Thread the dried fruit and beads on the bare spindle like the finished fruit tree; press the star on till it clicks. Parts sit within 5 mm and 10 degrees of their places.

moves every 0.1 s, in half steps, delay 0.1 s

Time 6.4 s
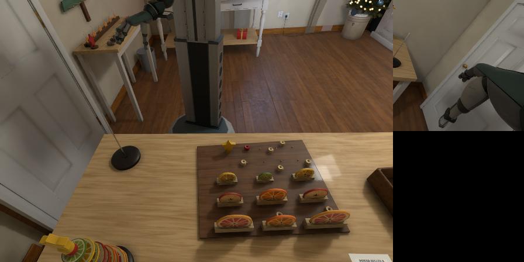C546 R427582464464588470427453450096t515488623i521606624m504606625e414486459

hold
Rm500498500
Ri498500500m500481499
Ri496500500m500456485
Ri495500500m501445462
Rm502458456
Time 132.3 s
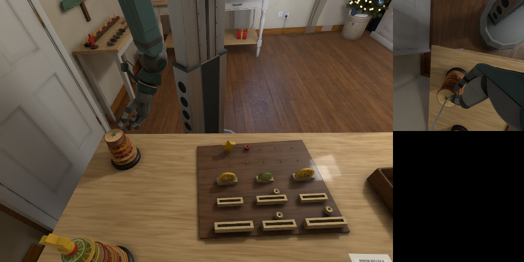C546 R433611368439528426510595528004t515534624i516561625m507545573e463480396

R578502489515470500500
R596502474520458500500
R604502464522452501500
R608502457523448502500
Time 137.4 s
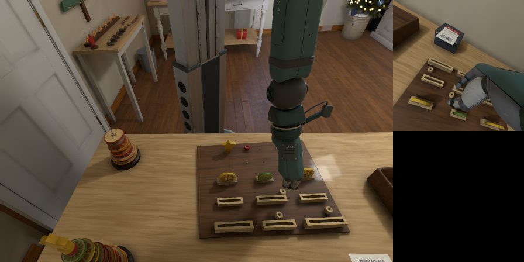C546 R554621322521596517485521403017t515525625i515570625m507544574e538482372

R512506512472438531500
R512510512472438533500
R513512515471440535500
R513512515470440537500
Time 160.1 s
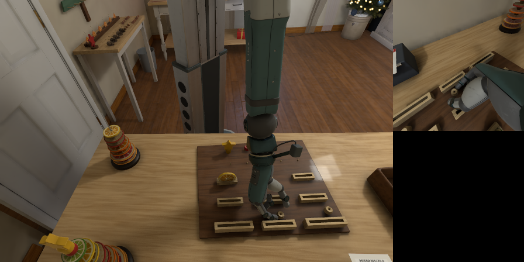C546 R546635306562573469427538443017t515525624i515569626m507543574e530508379

R529500513500494500500
R529500513500494500500
R529500513500494500500
R525496512500496500500
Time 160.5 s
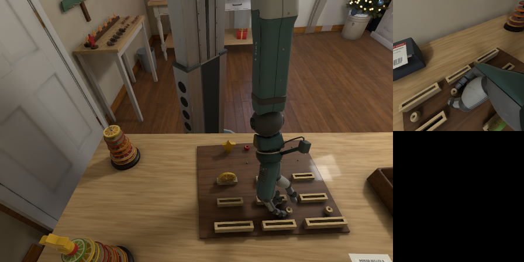C546 R552635309563573472430538440017t515525624i515569626m507543574e533508379

R515480507
R502464501
R496458500497498503500
R493460501493494506500
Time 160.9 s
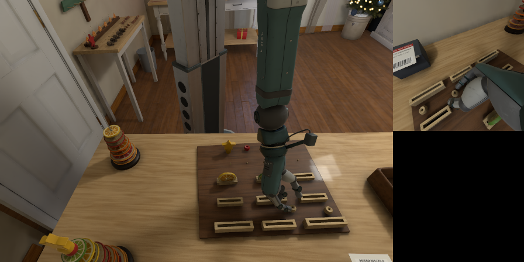C546 R554630310563573473430537439017t515525624i515569626m507543574e535502377

R491468505483484512500
R488482508474478519500
R485502509468474523500
R487518509469476525500
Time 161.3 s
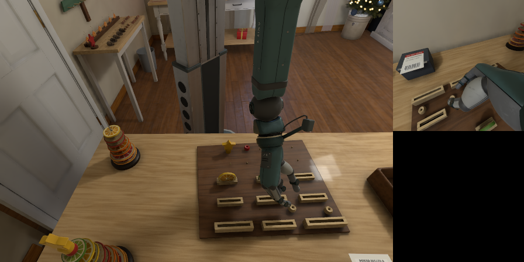C546 R551625311559575470436520426017t515525624i515569626m507543574e534496375

R494526504476482520500
R501528498484490510500
R503520499494496504500
hold
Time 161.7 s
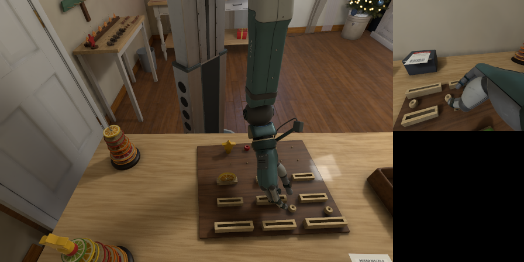C546 R550630311554577465445500417017t515525624i515569626m507543574e533506378

hold
hold
R504504495503494508500
R509510491507488514500
R514518489508488512500
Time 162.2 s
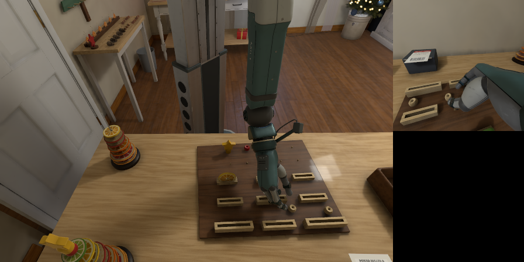C546 R550631311553578466446500416017t515525624i515569626m507543574e533507379

R516524490506492507500
R512522492503494503500
R510516493501496503500t500505500i500494500
hold
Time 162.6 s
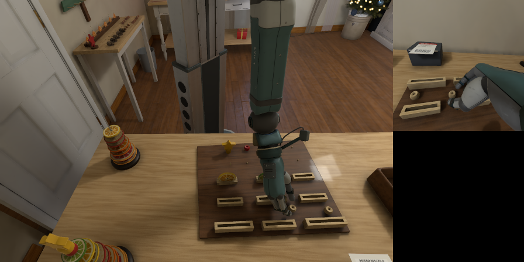C546 R553635309549583473452500412017t515525624i515569626m507543574e534512381

R503502499t500505500i500494500
Rt500504500i501494500
Rt500504500i501494500
Rt500504500i501494500
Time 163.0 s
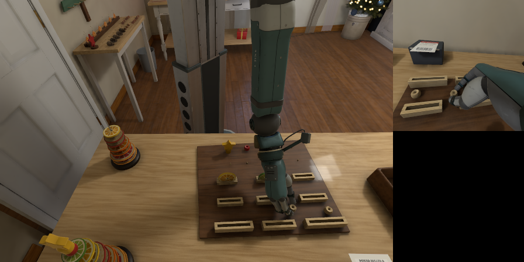C546 R554637309549583474453500412008t515530624i515563626m507543574e534513382

Rt500503499i500496499
Rt500505498i500494497m500500497
hold
Rt500508498i501493498m500500497
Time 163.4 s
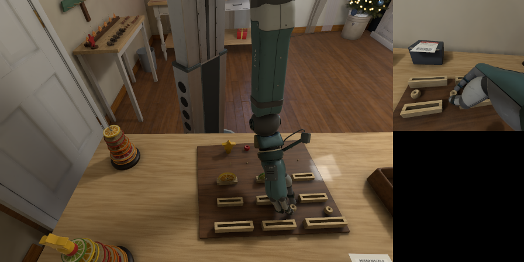C546 R554637309549583474453500412006t515530625i515560626m507544573e534513382

R500498500m500500497
R500488500
R497478501m500500497
R487464505500502500500
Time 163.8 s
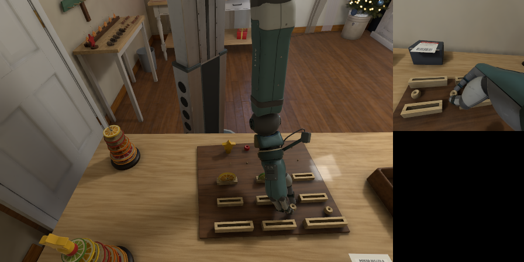C546 R554636309549583474453500412005t515532624i516559625m507544569e534512381

R470456513500506500500
R445446523500510500500t501506499m500500498
R423442533500514500500
R409444540500518500500
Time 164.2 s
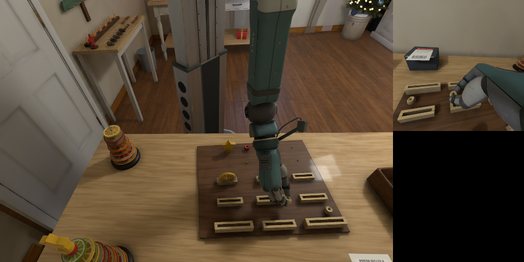C546 R547626312548583471449500414005t515532624i516559625m507544567e531499375

R402448541500520500500
R399450542500522500500
R398452544500522500500
R396454545502524501500
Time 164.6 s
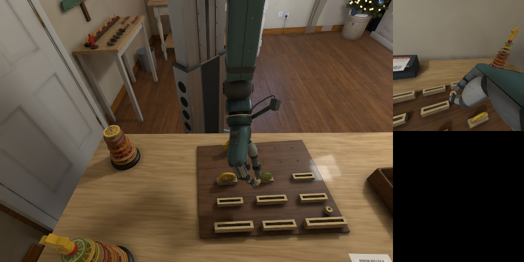C546 R526614320543583464437499422005t515532624i516559625m507544566e520485372

R396456545502524501500
R397458543500524500500
R395460542500526500500
R394460544500526500500
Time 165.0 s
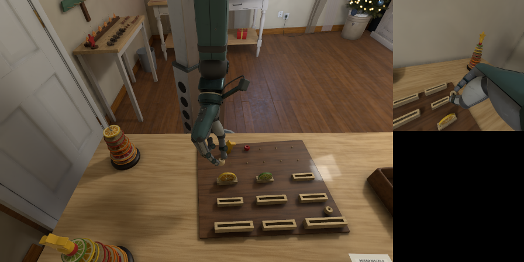C546 R504604329537583457424500435005t515532624i516559625m507544566e505475373

R393460546500526500500
R396460545500526500500
R396460545500526500500
R393462546502526501500
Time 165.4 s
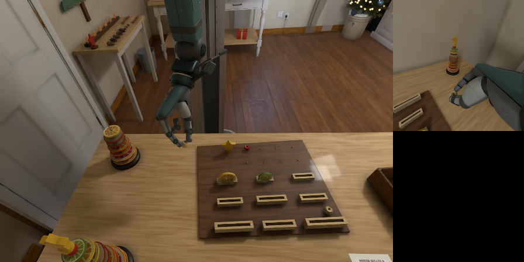C546 R481595338528583451413500451005t515532624i516559625m507544566e489466378

R393464546502526501500
R393466546500526500500
R393466546499526502500
R392468547502524501500
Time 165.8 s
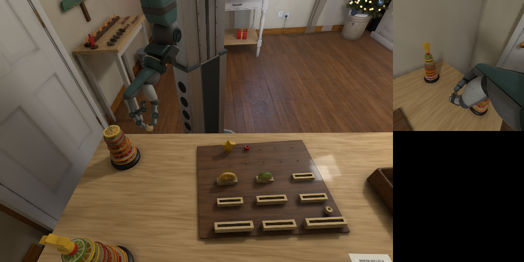C546 R458587348518583447405500469005t515532624i516559625m507544566e475457387

R393470546502524501500
R397474543500522500500
R406484541500520500500
R430498532499514502500
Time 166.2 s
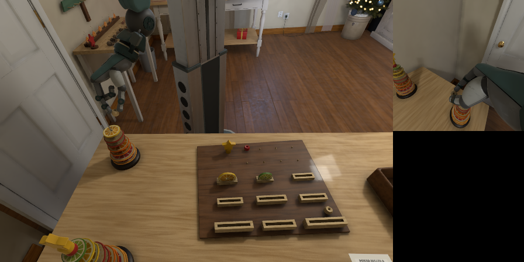C546 R435581357508583445401500486005t515532624i516559625m507544566e464451398

R455508521499510502500
R479510512
hold
hold
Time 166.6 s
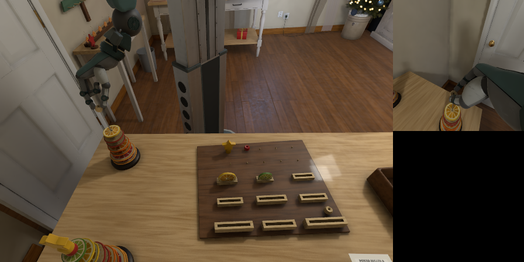C546 R425582361503583444400500494005t515532624i516559625m507544566e460453402

hold
hold
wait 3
R499504502495510491500
R499508502490518484500
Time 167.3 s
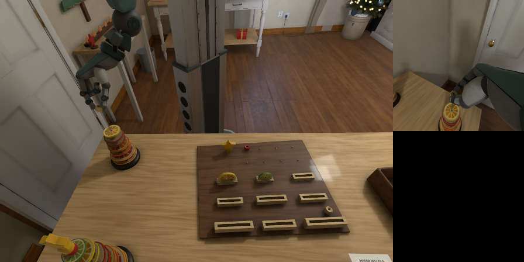C546 R425582361503583444400500494005t515532624i516559625m507544566e460453402

R499510502489516486500
R499510502493512490500
R499514502t502507499i501494499
R499516502
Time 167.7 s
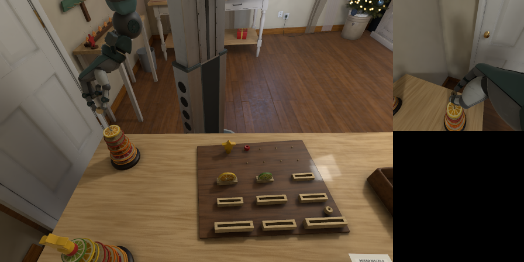C546 R425584362505578438401510505005t515532624i516559625m507544566e459454402

R500522500500500500500
R500534500t499503499i500496499
R500550500t498501501i500499501m499500508
R499540502t499498500i500502501
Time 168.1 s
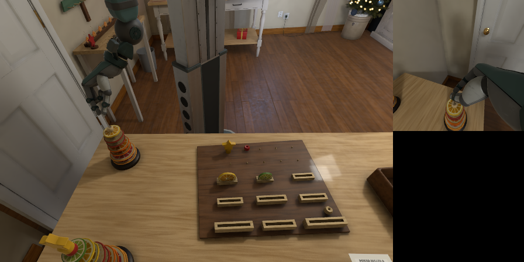C546 R425589362505578438401510505000t517537624i517553624m507544566e459459402

Rt500502499i500499499m500500505
Rt500503498i500497498m500500498
Rt500505499i500496499m500500498 B500500500
R500500500t500502500i500499500m500500498
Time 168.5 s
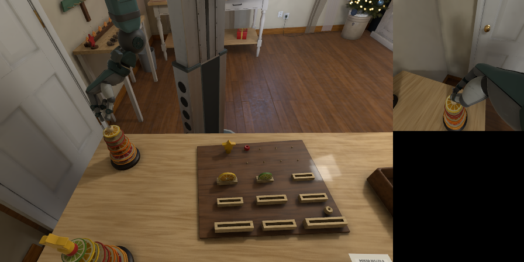C546 R425594362505578438401510505000t515537624i517552624m506544572e458464401

Rt500497501i499505501m500500501
Rt500492501i499511501m500500502
Rt500491501i498511501
Ri499508500m500500502
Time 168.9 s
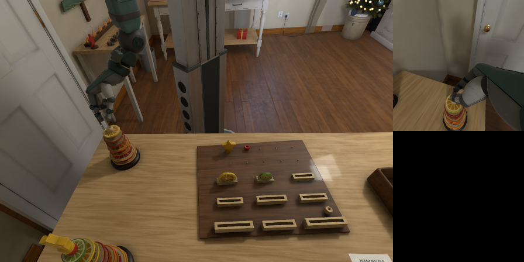C546 R425594362505578438401510505002t515534624i516559625m506544572e458464401

Rt500497500
Rm500500501
hold
R499488511500502500500
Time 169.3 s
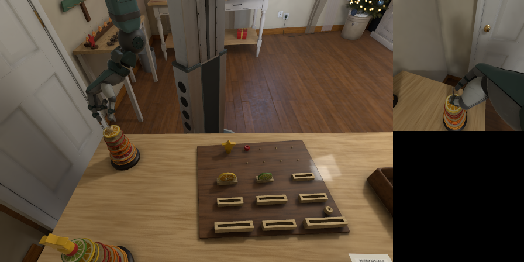C546 R424594362505578438401510505009t515529625i515564625m506544574e458464401

R498472523500504500500
R502468529
R510472527504500502500
R528488520509490504500
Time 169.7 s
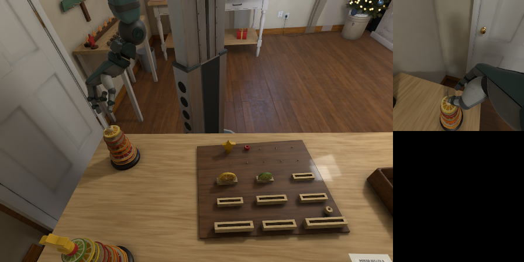C546 R425589367503579438401510507009t515529625i515564625m506544574e457459403

R554508512515480505500t500498500i500502500
R579524497523466508500
R597534481525454512500
R608538466525446514500
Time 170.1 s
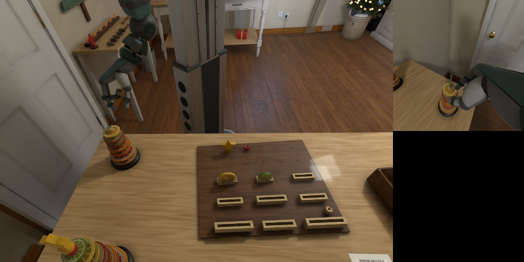C546 R438591368510586451401505489012t515528625i515565625m506544574e460458401

R611538454524442515500
R607534446521442516500
R607532439519442515500
R609530436517440516500
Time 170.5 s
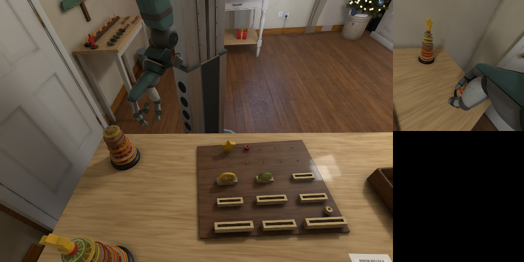C546 R461600360515595472414499449012t515527625i515566625m506544574e471463389

R608528433516440518500
R609528431514442517500
R609528431511442518500
R609530436511442518500
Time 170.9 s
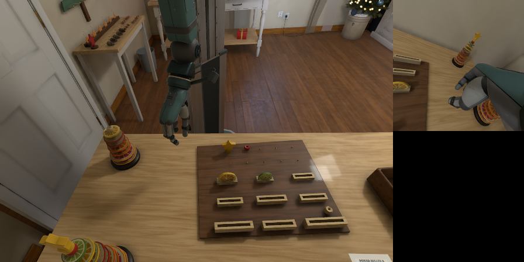C546 R483606347510599490446497416012t515527625i515566625m506544574e488467378

R611530436509442519500
R607534444507446519500
R601538452508450517500
R579540466505460513500
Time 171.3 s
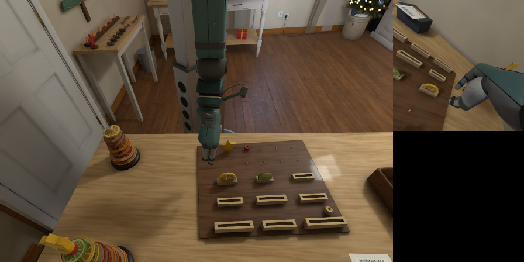C546 R505614335498600498485498401012t515527625i515566625m506544574e506473372

R551538480503476508500
R527526490501488503500
hold
hold
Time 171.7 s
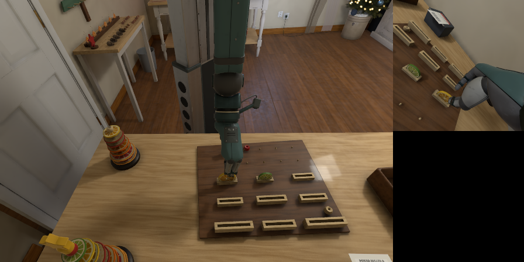C546 R514620331492600500502500400012t515527625i515566625m506544574e515480371

hold
R500500500500500500500
hold
R498514499
R497532501499500502500
R497540501
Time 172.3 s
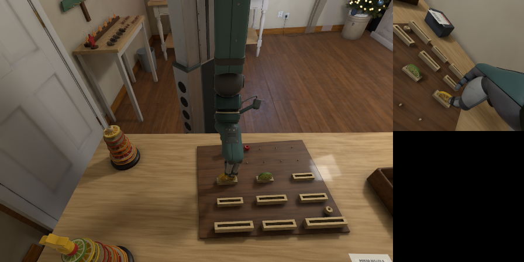C546 R514622331492600500502500400012t515527625i515566625m506544574e516482371

R497538501t500503500i500499500
R497524501t500506500i500496500
hold
R500502500t500505500i500496500
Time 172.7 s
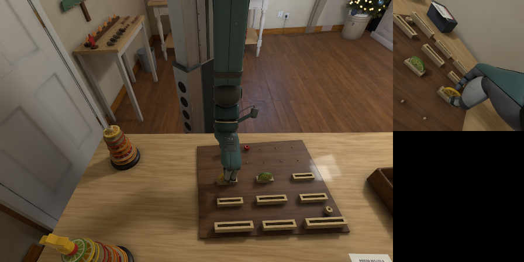C546 R514629331491600500502500400009t515530625i515565625m506544574e515489373

Rt500505500i500496500
Rt500505500i500496500
Rt500505500i500496500
Rt500505500i500496500
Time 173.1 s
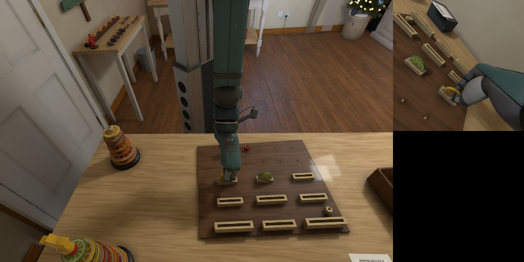C546 R514629331491600500502500400000t515536625i516560625m506544574e515490373

Rt500505500i501496500
Rt500503500i501495500
Rt500504499i500497499
Rt501508497i501493497m500500497
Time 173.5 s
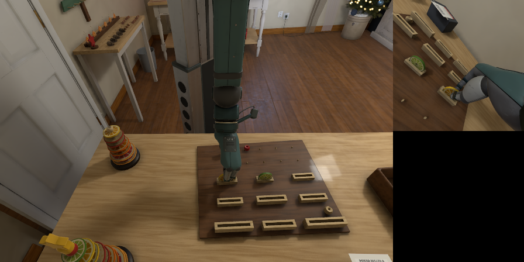C546 R514629331491600500502500400000t515540625i516557626m506544574e515489373

R500500500t501512495i501490496
R500484500m500500497
R500462500t501511496i502490496m500500497
R489450504498510495500i502489496m500500497
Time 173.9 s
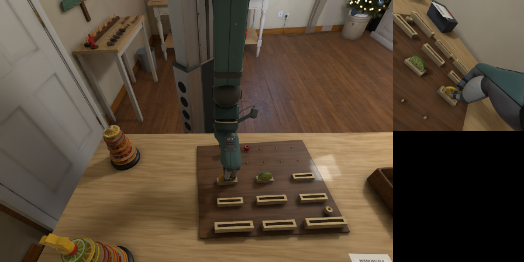C546 R514628331491600500502500400000t515541624i516556625m506544571e515488372

R476450509498524486500m500500497
R460452515496542476500
R444454521490556469500m500500497
R436458524487564466500
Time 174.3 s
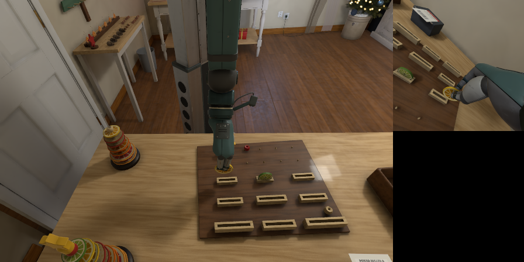C546 R509617332501600498484498401000t515541624i516556625m506544568e511477372

R435462525486566463500
R435468527486564463500m500500497
R434470529484564464500
R436472530482564463500
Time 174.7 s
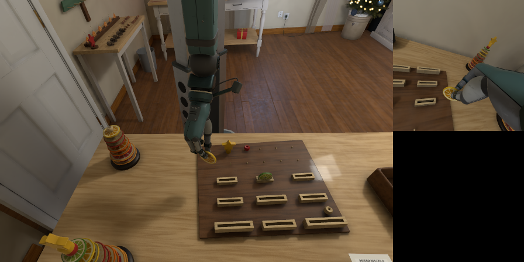C546 R497609337523596482439500421000t515541624i516556625m506544565e500471374

R436472530482564463500m500501498
R436474530479564464500
R437474531477562463500
R437476531477562463500
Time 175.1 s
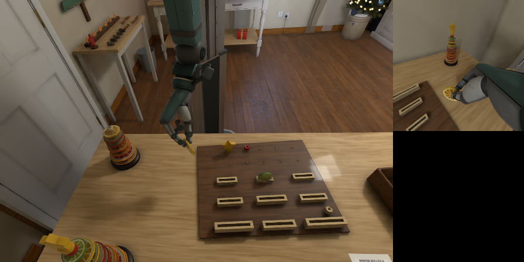C546 R484602342533582454411513457000t515541624i516556625m506545563e489469378

R437476531475562464500
R438478529473562463500
R440478530471560462500
R440478530470560464500
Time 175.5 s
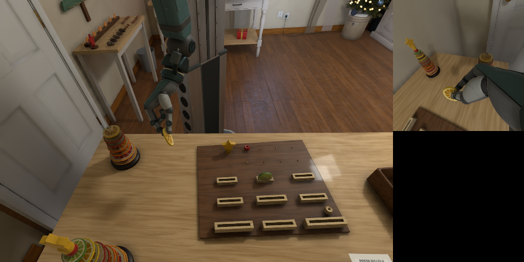C546 R470596347526562426406535496000t515541624i516556625m506545562e480468382

R438478529468558463500
R440480530468558463500
R440482530467558463500
R439482527464558464500
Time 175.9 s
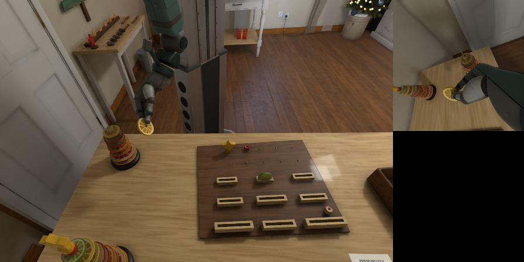C546 R457590353503538408425562523000t515541624i516556625m506545562e473467387

R439482527461556465500
R440484525461556465500
R440486525462554463500
R441488523461552465500
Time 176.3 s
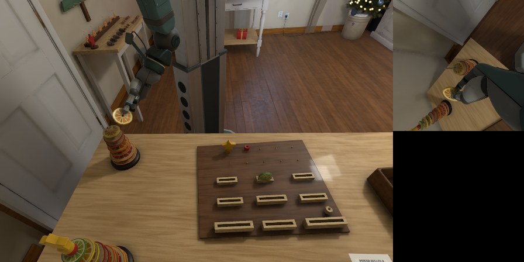C546 R443586358469515406457586528000t515541624i516556625m506545562e468466391

R444494521462548467500
R457504518470538475500
R470512513481524485500
R486512507491512491500
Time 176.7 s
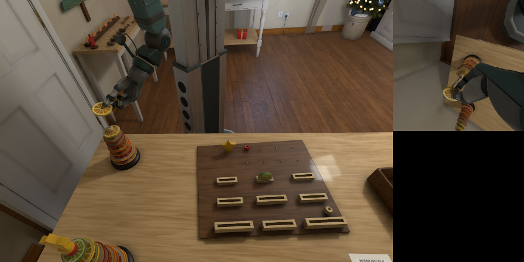C546 R430584363441502420487598513000t515541624i516556625m506545562e464466395

R495506502
hold
R499500502500500500500
hold
R500502500504500495500
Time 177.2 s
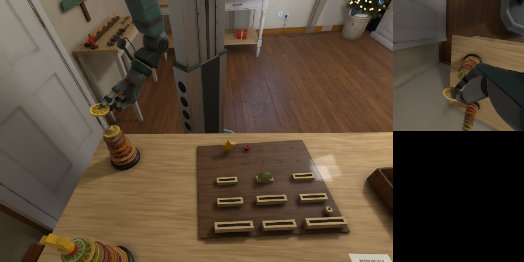C546 R428585364436501423491599509000t515541624i516556625m506545562e463468396

R499504497509500491500
R500508496508500493500t502510497
R501512498504500495500
R500516500503500497500
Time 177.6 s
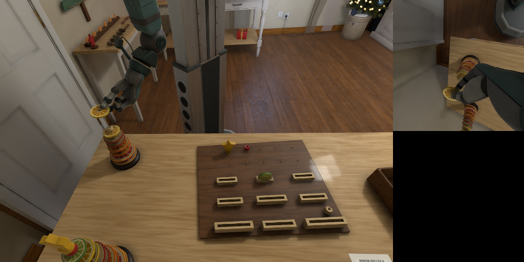C546 R428587363436507423496599513000t515541624i516556625m506545562e463466396

R500518500503500497500
R500522500508500493500
R498530499516500485500
R498532499516500483500
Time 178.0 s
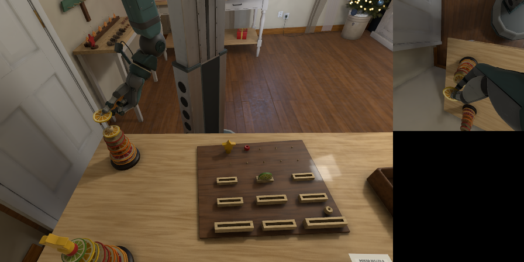C546 R428591363437513423499599517000t515541624i516556625m506545562e463468395

R498528499516500485500t502510497i501491497
R498518499511500490500t501504499i501496499
R500508500t500499500i500501500
Rt500497500i500502500
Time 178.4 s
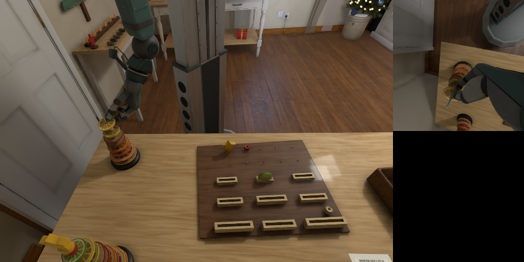C546 R428598363439527425509596527000t515541625i516556625m506545562e463468395

Rt500495500i500504500
Rt500492500i499505500m500500502
Rt499491500m500499507
Rt499491500i499501500m500499505
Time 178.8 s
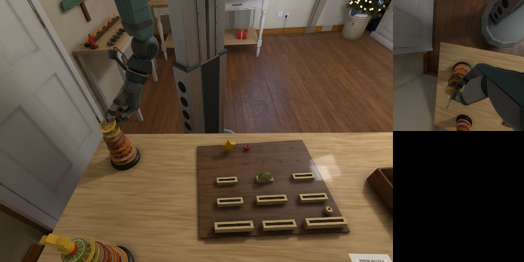C546 R428598363439528426510596528000t516538624i516560626m506545563e463468395

Ri500499500m500499507
Rt499494501m500500505
R506500507m500500505
R517500521
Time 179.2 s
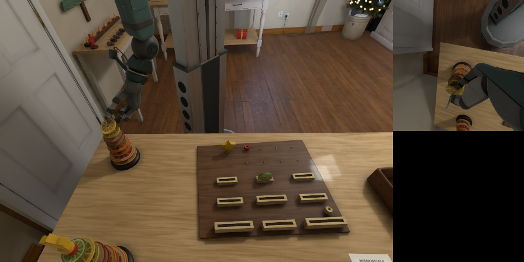C546 R428598364439528426510596528005t515532624i515562626m507544571e463468395

R530500529t500500501m500500502
R542500528503496499500t500503500
R557500515506486501500t500495500i499508500
R578502498510474502500
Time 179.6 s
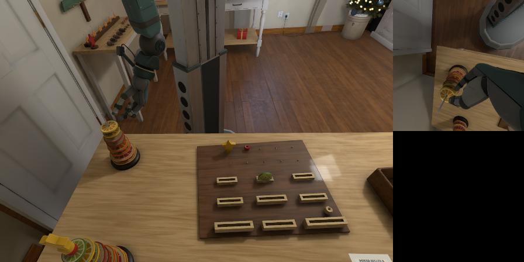C546 R434598369440528425510595529008t515530625i516561626m507544574e463467395

R594502482514464504500
R602502470515458505500i500503500
R607502463515454505500
R607504459515452507500
